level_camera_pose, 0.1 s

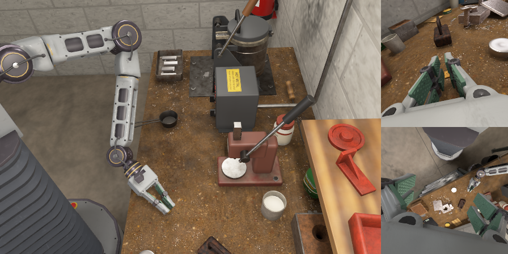R -490 351 344, 0 100 0, 72 0 69, 112. L -137 956 470, 67 40 -62, -67 -2 -74, 13. Camera 1018, -5 76 65, 100 6 0
R378588336500600500572500569112 L466739368567540438433498426013

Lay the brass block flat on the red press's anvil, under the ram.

L468737369571540442437498422007
